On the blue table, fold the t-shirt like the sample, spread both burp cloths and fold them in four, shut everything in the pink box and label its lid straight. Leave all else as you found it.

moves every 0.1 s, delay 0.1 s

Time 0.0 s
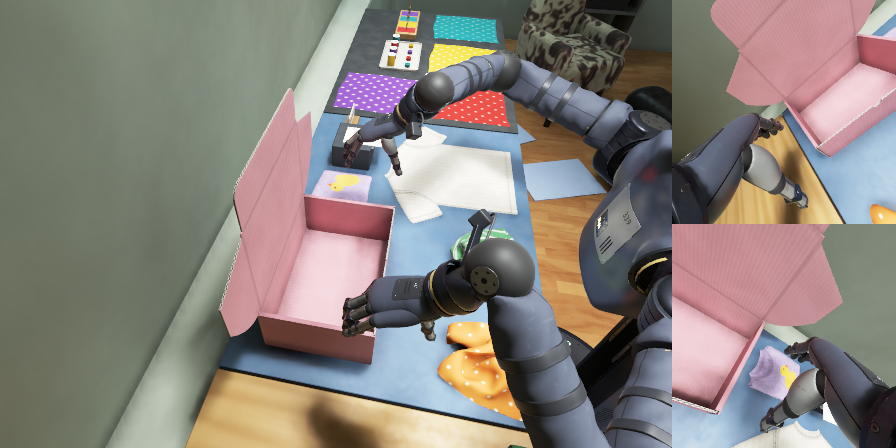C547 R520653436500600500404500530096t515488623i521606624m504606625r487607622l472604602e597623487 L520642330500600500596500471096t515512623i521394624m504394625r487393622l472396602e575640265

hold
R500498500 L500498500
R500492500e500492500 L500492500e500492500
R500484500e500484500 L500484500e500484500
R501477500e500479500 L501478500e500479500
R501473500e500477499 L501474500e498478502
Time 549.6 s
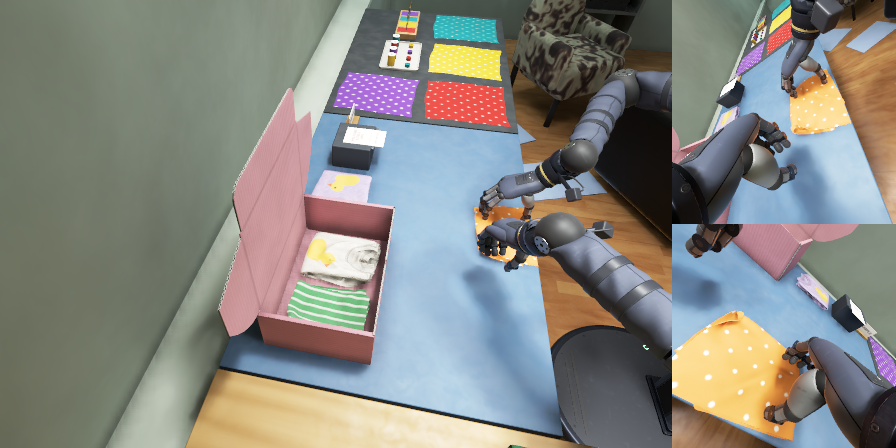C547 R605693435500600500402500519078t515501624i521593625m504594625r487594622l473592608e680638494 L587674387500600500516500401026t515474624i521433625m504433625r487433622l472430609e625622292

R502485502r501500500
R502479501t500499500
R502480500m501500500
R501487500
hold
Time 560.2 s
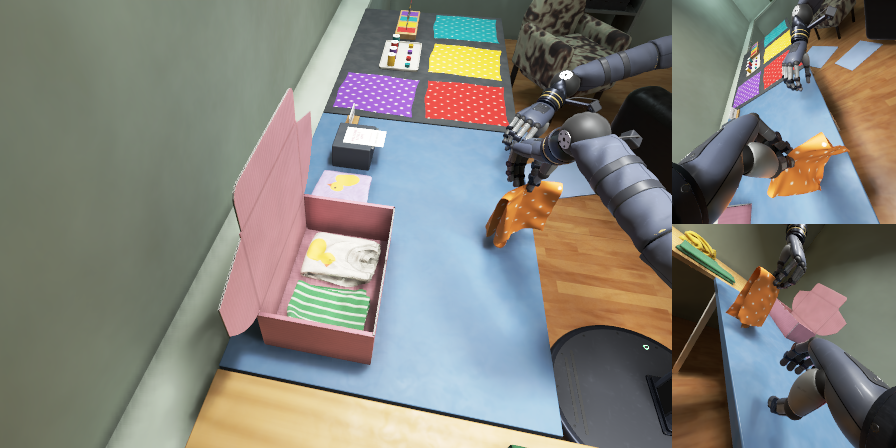C547 R625678482466588468437453438050t515514624i521579625m504579625r488580622l473582609e727618512 L602649417500600500507500400000t515462626i522447626m501449626r487453622l472451609e620609318

L502497482498485499500
L504500483498485499500
L505500483497484499500e502488486
L506500483497484499500e503486486
L507500483497485499500
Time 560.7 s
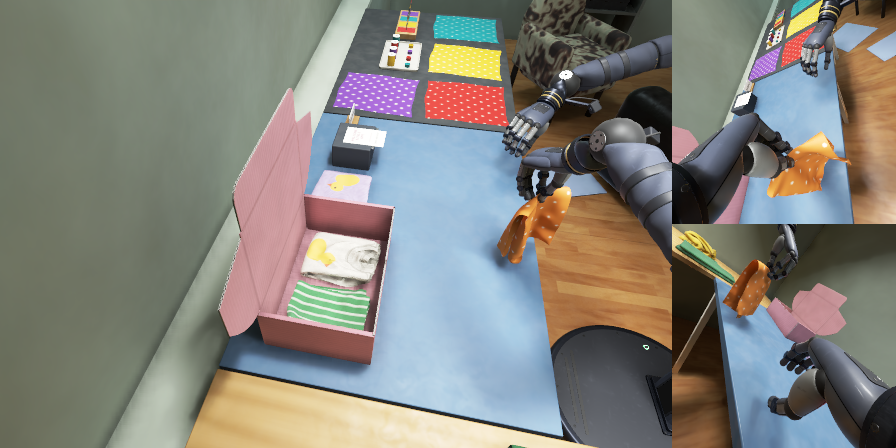C547 R625678482466588468437453439050t515514624i521579625m504579625r488580622l473582609e727617512 L603647407502600496536496407000t515462626i522447626m501449626r487453622l472451609e621604307

L508500484497485499500
L509499485498484499500
L510500485498484499500
L510500485497485499500i496526487
L509500485497485498500
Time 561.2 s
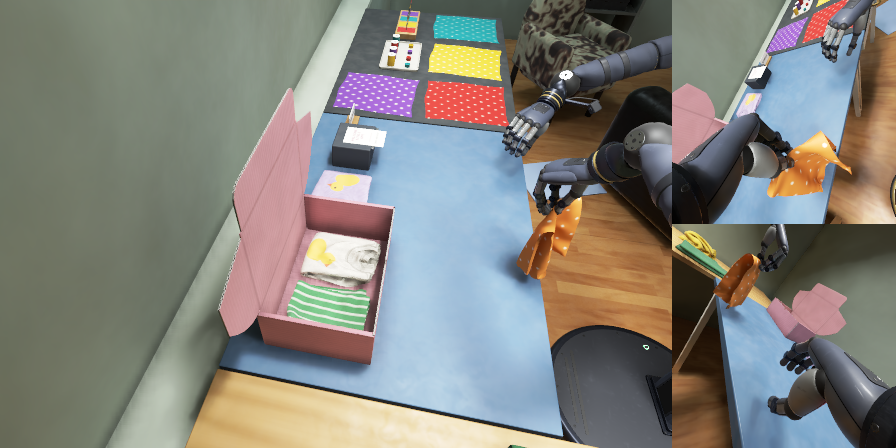C547 R625678482466588468436453438050t515514624i521579625m504579625r488580622l473582609e727618512 L608648398505600494561492421000t515462626i522448626m501449626r487453622l472451609e622599302

L509500486498485498500i496526487
L510501487498485498500
L511503486498484497500
L511504486498484497500
L510505487498485497500
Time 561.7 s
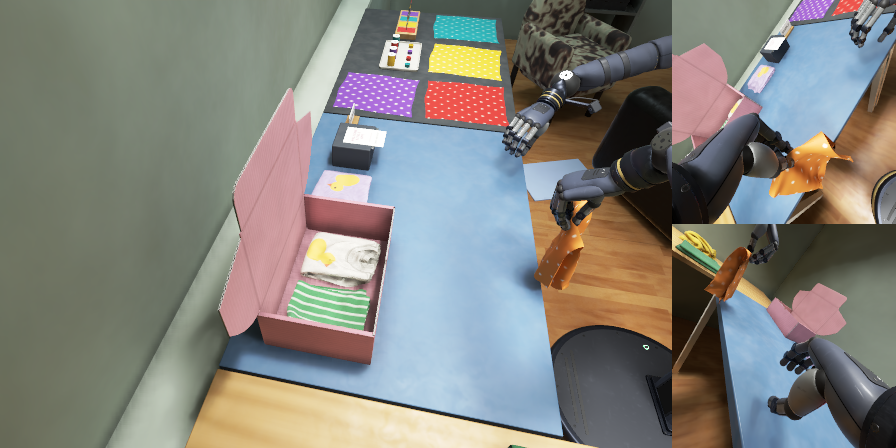C547 R625678482466588468436453439050t515514624i521579625m504579625r488580622l473582609e727618512 L614649391511599492581486443000t515462626i522448626m501449626r487453622l472451609e623597299

L511505488498485497500e501494500
L512506488498485498500t507459477
L513507488498485498500
L512507489498486497500
L507504493499491498500
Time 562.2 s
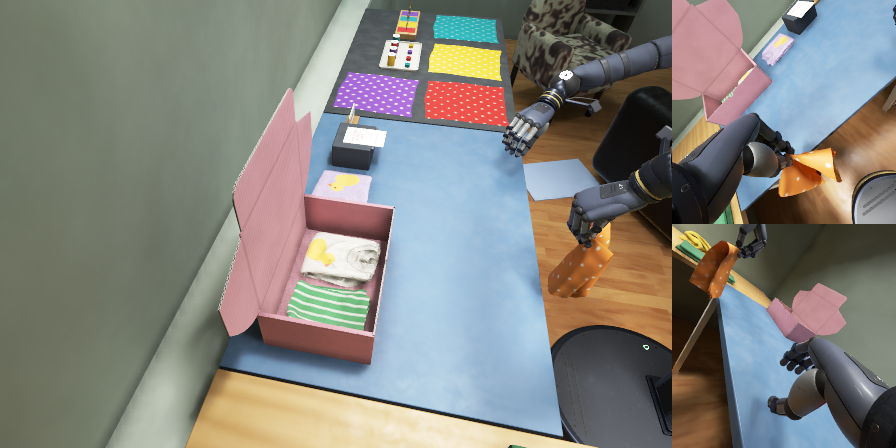C547 R625678482466588468436453439050t515514624i521579625m504579625r488580622l473582609e727618512 L621652384518598494593481468000t513459625i523448626m502452625r487453622l472451609e623595299

hold
hold
hold
L501500500
hold
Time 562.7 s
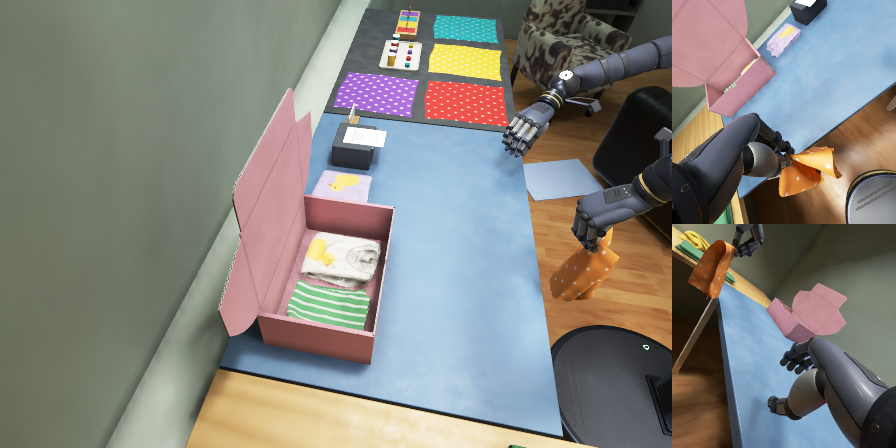C547 R625678482466588468436453439050t515514624i521579625m504579625r488580622l473582609e727618512 L622652383519598494594480473000t513459625i523448626m502452625r487453622l472451609e623595299

hold
hold
hold
hold
hold
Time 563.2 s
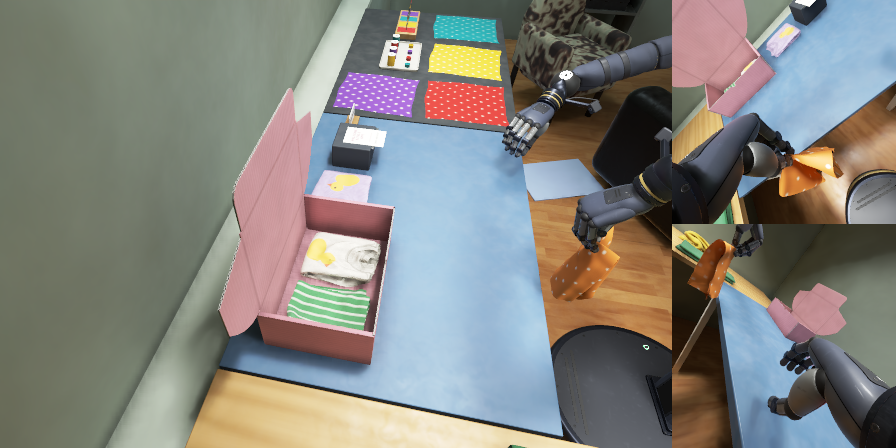C547 R625678482466588468436453439050t515514624i521579625m504579625r488580622l473582609e727618512 L622652383519598494594480473000t513459625i523448626m502452625r487453622l472451609e623595299

L501510499
L502521499500499499500
L501525499
L500524499500499500500
L501524499500498500500
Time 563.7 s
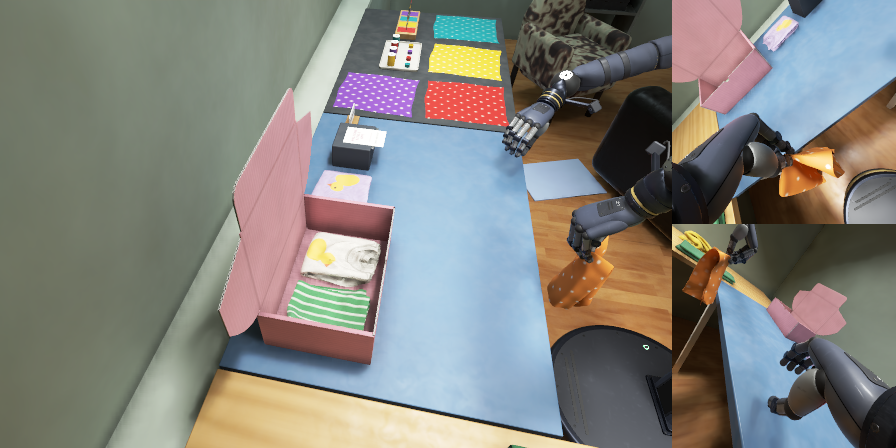C547 R625678482466588468436453439050t515514624i521579625m504579625r488580622l473582609e727618512 L622661383520598494594479474000t513459625i523448626m502452625r487453622l472451609e623600299

L501524499e499511503
L499524500e498511502
L497524500e499513503
L496525500e499512501
L495524501
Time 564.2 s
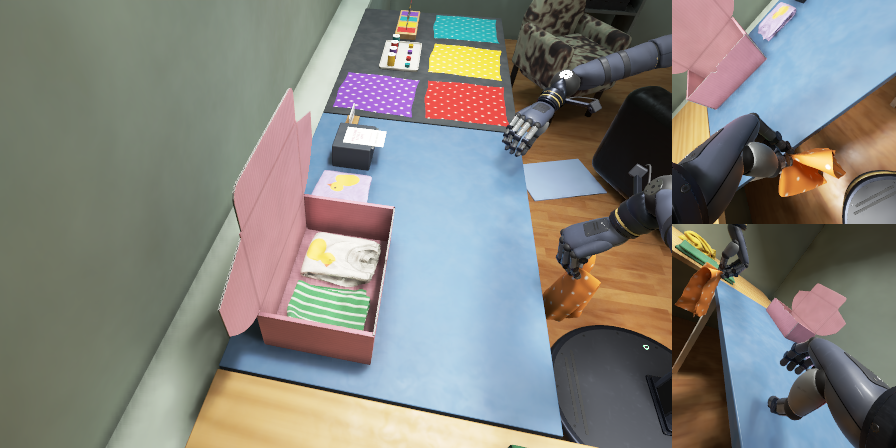C547 R625678482466588468436453439050t515514624i521579625m504579625r488580622l473582609e727617512 L622675382520598494595479476000t513459625i523448626m502452625r487453622l472451609e622606300

L491518502
L488515502
L482512504
L478511505
L476510505
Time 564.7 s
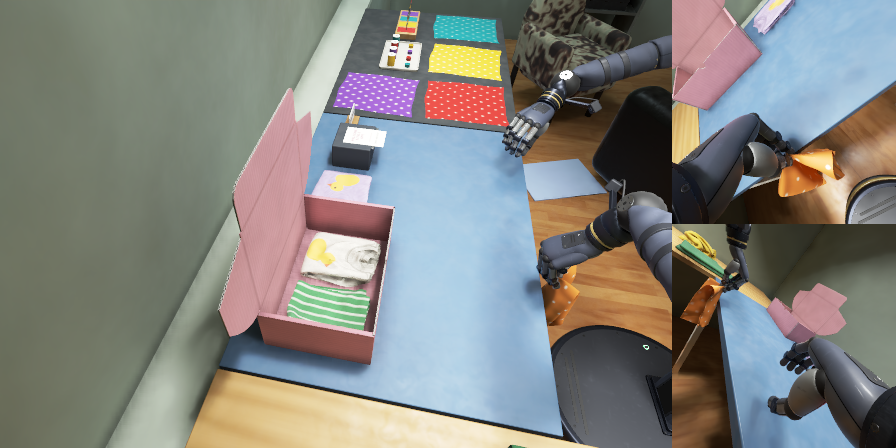C547 R625678482466588468436453438050t515514624i521579625m504579625r488580622l473582609e727617512 L615684384521598494595479476000t513459625i523448626m502452625r487453622l472451609e622612301

L477508504
L477506504
L477505504e499500505
L477505505
L477504505
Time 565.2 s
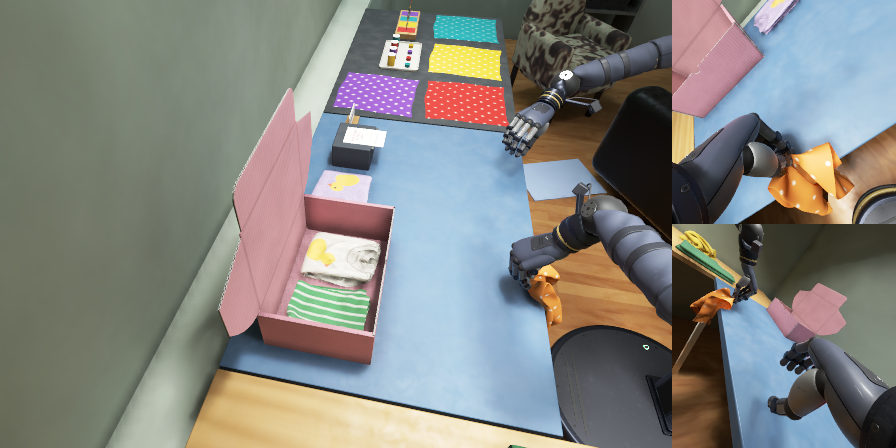C547 R625678482466588468436453438050t515514624i521579625m504579625r488580622l473582609e727617512 L602688386521598494595479476000t513459625i523448626m502452625r487453622l472451609e621614304

L477504505
L477504504
L477504504
L476504505
L476503505e499501511
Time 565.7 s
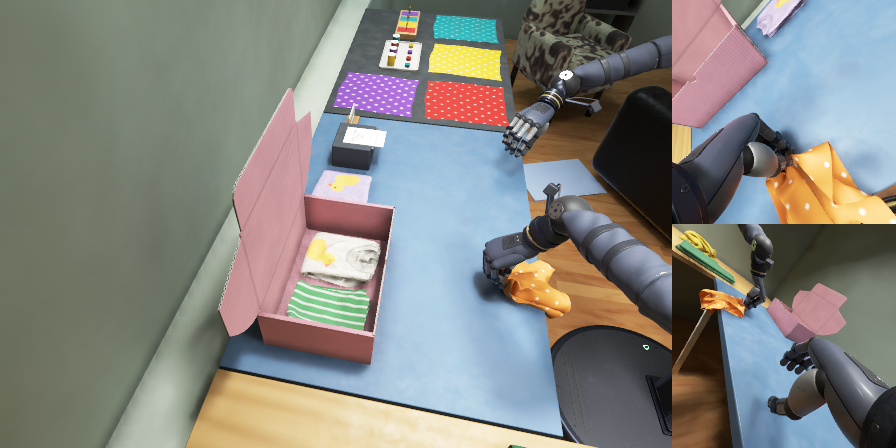C547 R625678482466588468436453438050t515514624i521579625m504579625r488580622l473582609e727617512 L589690389521598494595478476000t513459625i523448626m502452625r487453622l472451609e621616308

L477503505e499501512
L477503504e499501512
L477503504
L476503505
L478503505
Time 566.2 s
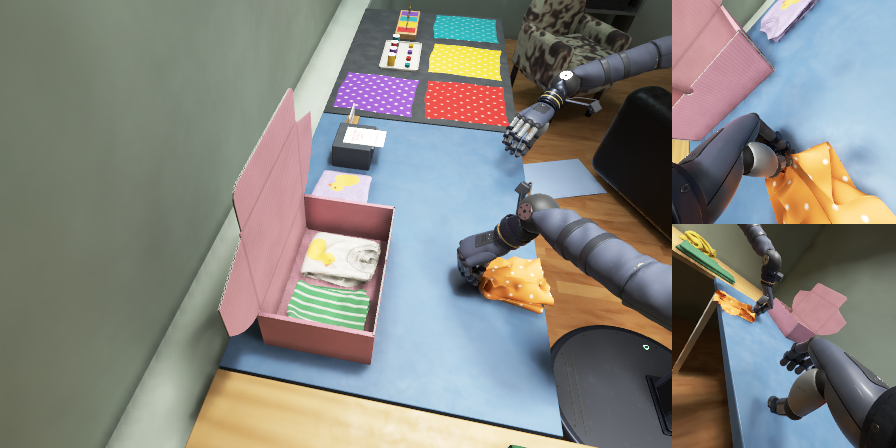C547 R625678482466588468436453438050t515514624i521579625m504579625r488580622l473582609e727618512 L576691392521598494595478476000t513459625i523448626m502452625r487453622l472451609e620617315

L487502502
L495501500
hold
hold
R501501496499502501500t500501500r500499500l500499500
R503501492499503501500i500499500 L501501499
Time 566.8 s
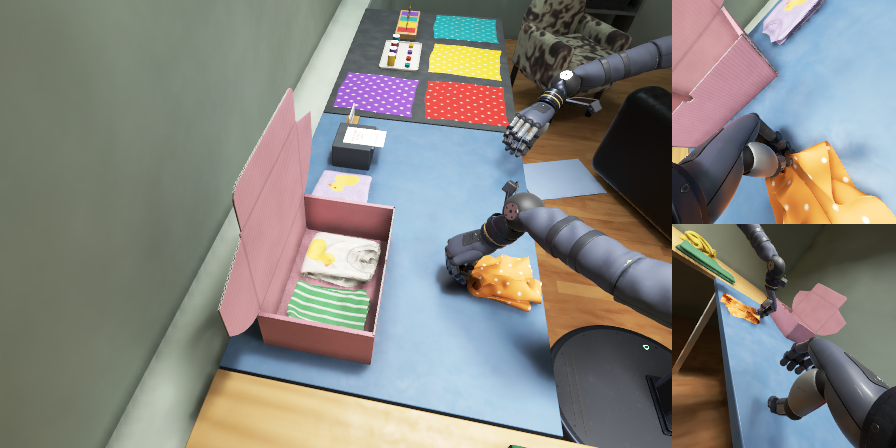C547 R625678482466588468436453438050t515514624i521579625m504579625r488580622l473582609e727618512 L571692393521598494595479476000t513459625i523448626m502452625r487453622l472451609e620619319

R505501490499503501500 L502501499
R505501490499503502500
R504502490499504502500 L502502499
R504502490499504501500
R504501490499503501500 L503502499
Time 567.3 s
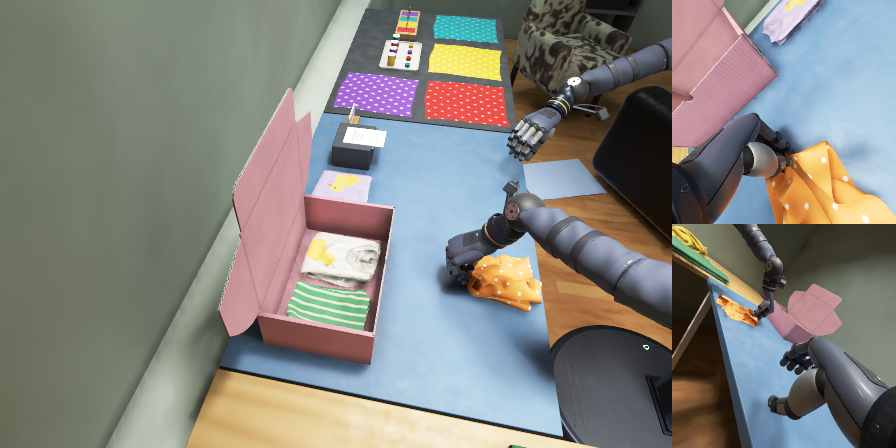C547 R627679477461587469434450444049t515515624i521579625m504579625r488579622l473581609e731617511 L572692393520598494595479476000t513459625i523448626m502452625r487453622l472451609e620619319

R504501489499504502500
R504502488499504502500 L503502499
R505502488498504502500
R504502489498504502500 L503502499
R505502489499505501500 L503502499
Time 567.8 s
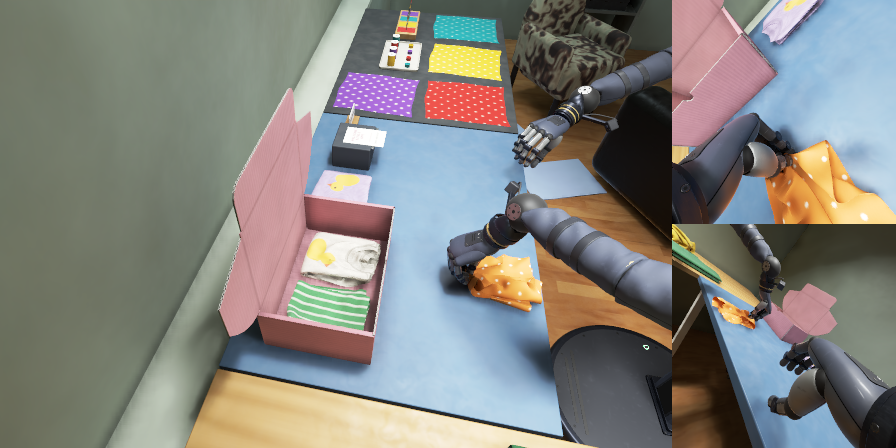C547 R629679471457585469432447449049t515515624i521579625m504579625r488579622l473581609e736620510 L572692392520598494595479476000t513459625i523448626m502452625r487453622l472451609e620619318

R506502482498507502500 L504502499
R509505473497509504500e521529489 L505502498
R509506469497511505500e525537485 L505502498501499500500
R508505468497512505500 L505502498
R507505467497511505500 L505502498500500500500
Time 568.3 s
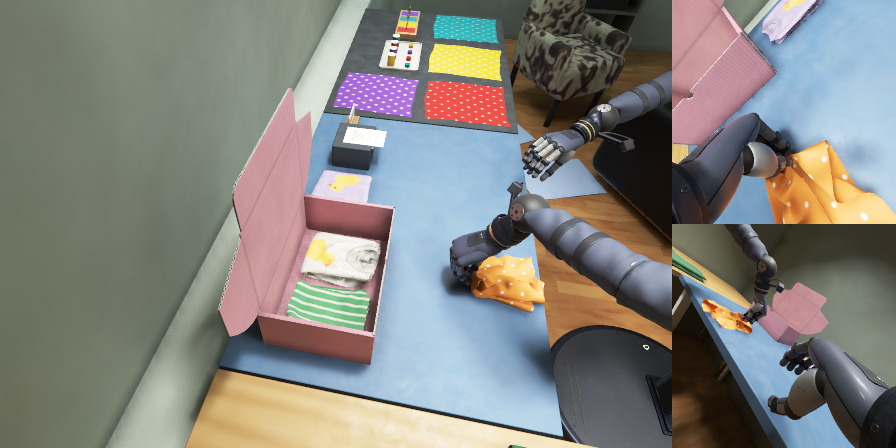C547 R632681460448581473428441462049t515515624i521579625m504579625r488579622l473581609e745631506 L574692392520598495595479476000t513459625i523448626m502452625r487453622l472451609e620619317

R506506467498510505500e511531484 L505502499
R505506466499509506500e506531483 L505502499
R505507466499508506500e506535479 L505502499
R504507466498509505500e507540473 L505502498
R504507465499509505500 L505502498
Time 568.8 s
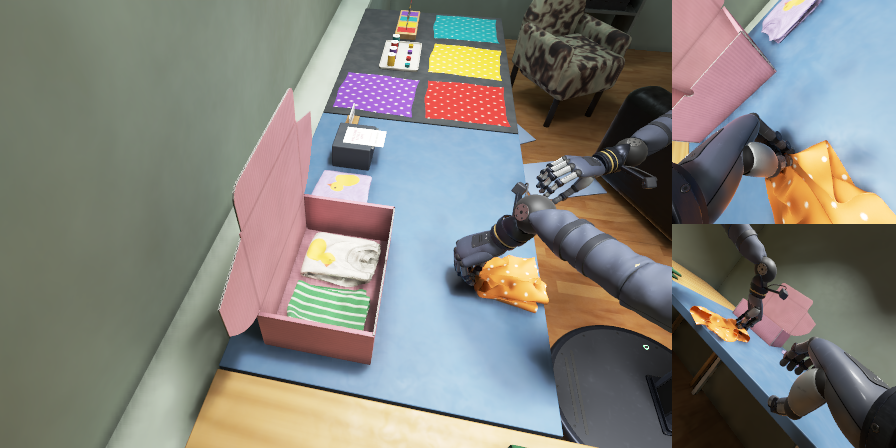C547 R635684442435574481429433478049t515515624i521579625m504579625r488579622l473581609e751649497 L576692392520598495595480476000t513459625i523448626m502452625r487453622l472451609e620618316

R503507465499509505500 L504502498
R501508466499509505500 L504502498
R500508466499508506500e513540443 L505502499
R499509466499508506500e514536436 L505502499
R498509466499508504500e509528440 L505502498
